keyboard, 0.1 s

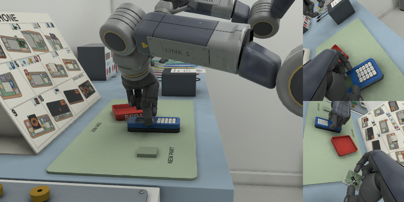R 14 139 900, 7 100 -6, -63 0 -78, 19, tips 16 23 107, 17 69 108, 6 45 63, -10 43 56, -22 42 51. L -1 220 633, 9 100 -1, -10 0 -99, 21, tips 16 -22 106, 17 -72 107, 6 -44 74, -10 -40 66, -21 -39 59. Base. Camera 243, 0 26 96, 100 2 0

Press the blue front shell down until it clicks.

R> x15 L> f2 x2 thumb 0 -2 0 index 0 1 0
